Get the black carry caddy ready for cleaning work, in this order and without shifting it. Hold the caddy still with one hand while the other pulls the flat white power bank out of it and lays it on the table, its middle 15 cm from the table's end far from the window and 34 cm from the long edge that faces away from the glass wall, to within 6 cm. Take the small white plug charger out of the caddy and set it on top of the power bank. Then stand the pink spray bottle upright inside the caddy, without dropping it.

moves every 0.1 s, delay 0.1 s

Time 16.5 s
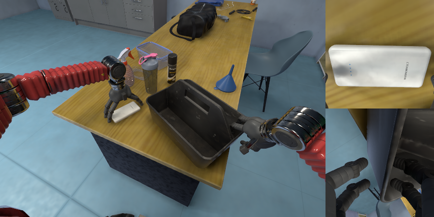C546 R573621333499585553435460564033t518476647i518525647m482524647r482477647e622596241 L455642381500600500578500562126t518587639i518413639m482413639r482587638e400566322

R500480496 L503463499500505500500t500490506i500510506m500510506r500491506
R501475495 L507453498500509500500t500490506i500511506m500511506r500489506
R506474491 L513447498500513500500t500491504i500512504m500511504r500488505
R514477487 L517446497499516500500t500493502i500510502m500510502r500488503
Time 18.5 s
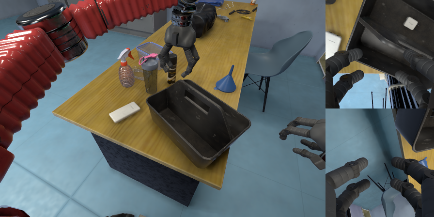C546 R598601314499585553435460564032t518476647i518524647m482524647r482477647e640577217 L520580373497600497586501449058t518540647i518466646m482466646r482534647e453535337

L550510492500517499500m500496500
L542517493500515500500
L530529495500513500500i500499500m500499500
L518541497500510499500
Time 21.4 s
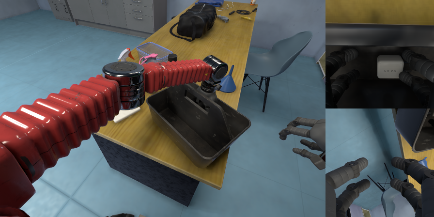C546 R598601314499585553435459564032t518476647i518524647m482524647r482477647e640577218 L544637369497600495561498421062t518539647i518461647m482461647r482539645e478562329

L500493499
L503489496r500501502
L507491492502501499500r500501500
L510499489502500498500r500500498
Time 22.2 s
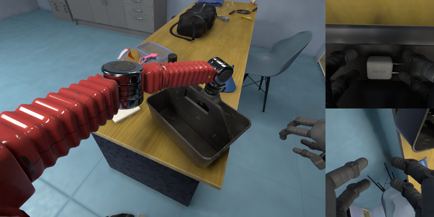C546 R598601314499585553435459564032t518476647i518524647m482524647r482477647e640577217 L547638365498600498561500421062t518539647i518461647m482461647r482539647e477563329

L500503500
hold
hold
L500499499
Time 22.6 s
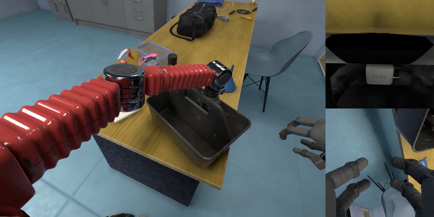C546 R598601314499585553435459564032t518476647i518524647m482524647r482477647e640577217 L547639366498600498561500421062t518539647i518461647m482461647r482539647e478564328

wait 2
Lt500497500i500504500m500504500r500497500
Lt500493500i500507500m500507500r500493500
Lt500490500i500510500m500510500r500490500
Lt500489500i500511500m500511500r500489500
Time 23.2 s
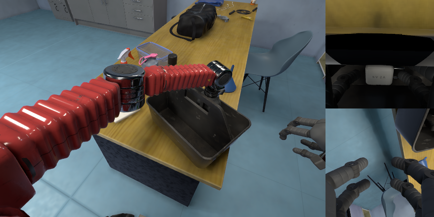C546 R598601314499585553435459564032t518476647i518524647m482524647r482477647e640577217 L547639365498600498561500421053t518535647i518466647m482465647r482535647e478564328

Lt500490500i500510500m500511500r500489500
Lt500496499i500506499m500506499r500494499
Lt500495498i500509497m500511497r500489497
Lt500492497i500513495m500517494r500483494
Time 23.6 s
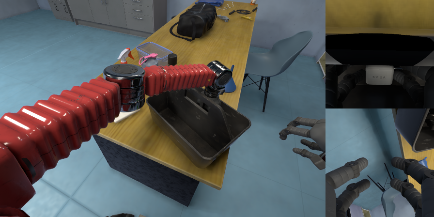C546 R598601314499585553435459564032t518476647i518524647m482524647r482477647e640577217 L547639365498600498561500421032t518524646i518476646m482472647r482528647e478564328

hold
hold
Li500502500
hold
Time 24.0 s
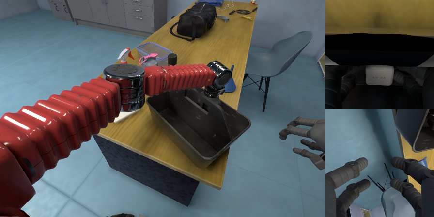C546 R598601314499585553435459564032t518476647i518524647m482524647r482477647e640577217 L547639365498600498561500421012t518517644i518488642m482473646r482527646e478564328

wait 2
L500496499
L500491499
L500485500
L499479500
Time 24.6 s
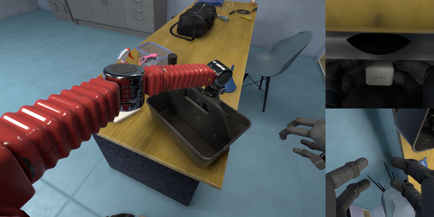C546 R598601314499585553435459564032t518476647i518524647m482524647r482477647e640577217 L547637365498600498561500421012t518516643i518488642m482473646r482527646e477562329

L499477499
L499481499
L500488499
hold
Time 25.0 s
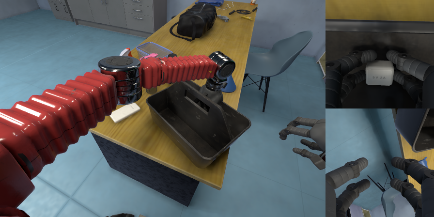C546 R598601314499585553435459564032t518476647i518524647m482524647r482477647e640577217 L547630366498600498561500421012t518516643i518488642m482473646r482527646e476559330

hold
hold
L500487499
L500474499
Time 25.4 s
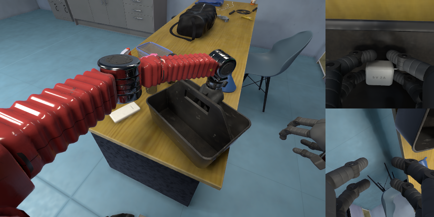C546 R598601314499585553435459564032t518476647i518524647m482524647r482477647e640577217 L547629365498600498561500421012t518516643i518488642m482473646r482527646e476558330

L500458500
L499449499
L499443499
L499442499
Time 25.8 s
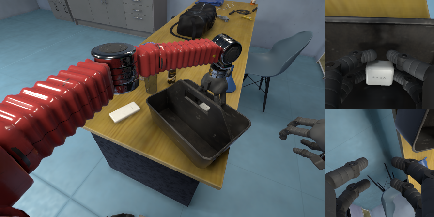C546 R598601314499585553435459564032t518476647i518524647m482524647r482477647e640577217 L547611366498600498561500421012t518516643i518488642m482473646r482527646e474548333

L499443499
L497446500
L489456502
L478466504
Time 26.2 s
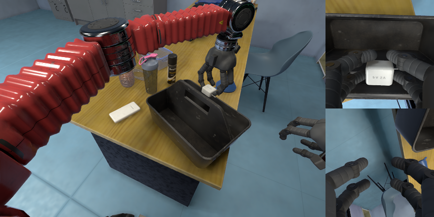C546 R598601314499585553435459564032t518476647i518524647m482524647r482477647e640577217 L546588366498600498561500421012t518516643i518488642m482473646r482527646e472536333

L464482506
L454492509
L448501510
L446503510
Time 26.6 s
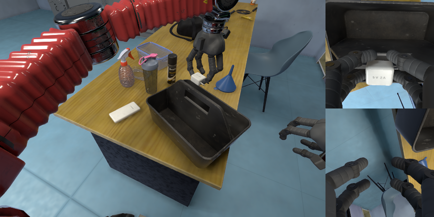C546 R598601314499585553435459564032t518476647i518524647m482524647r482477647e640577217 L531582369498600498561500421012t518516643i518488642m482473646r482527646e455535337

L445504511
L445505511
L446507510
L449510510
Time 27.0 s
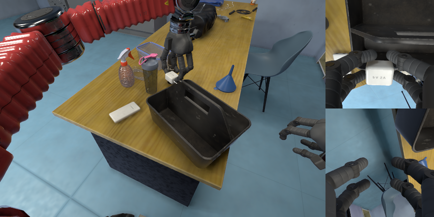C546 R598601314499585553435459564032t518476647i518524647m482524647r482477647e640577217 L507585374498600498561500421012t518516643i518488642m482473646r482527646e434538337

L452514509
L454518509
L457522508
L459527508
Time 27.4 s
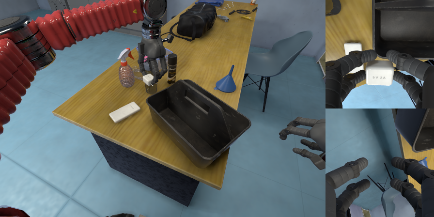C546 R598601314499585553435459564032t518476647i518524647m482524647r482477647e640577217 L487592378498600498561499421012t518516643i518488642m482473646r482527646e418542334

L462532507
L466535507
L469540506
L471544505
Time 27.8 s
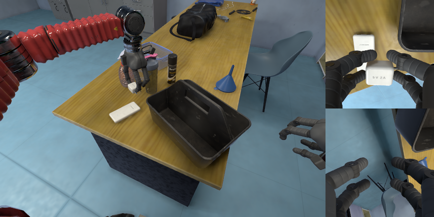C546 R598601314499585553435459564032t518476647i518524647m482524647r482477647e640577217 L472606381498600498561499421012t518516643i518488642m482473646r482527646e408549330

L473544505
L476544504
L481539503
L488530502
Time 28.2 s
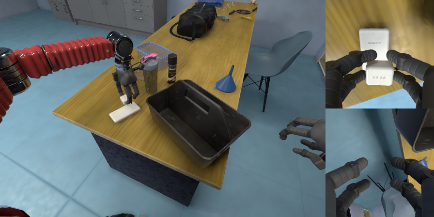C546 R598601314499585553435459564032t518476647i518524647m482524647r482477647e640577217 L461626383498600497561499421012t518516643i518488642m482473646r482527646e404556327

L494521501
L498516499
L500511499
L501507499
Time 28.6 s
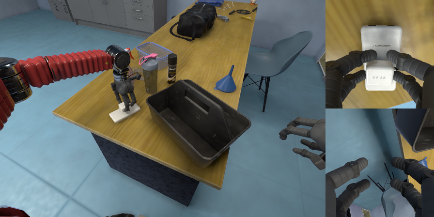C546 R598601314499585553435459564032t518476647i518524647m482524647r482477647e640577217 L459635384498600498561499421012t518516643i518488642m482473646r482527646e405559327

L500503499
hold
hold
Lt500502500i500498500m500514496r500486496
Lt500510502i500488503m500503499r500496499
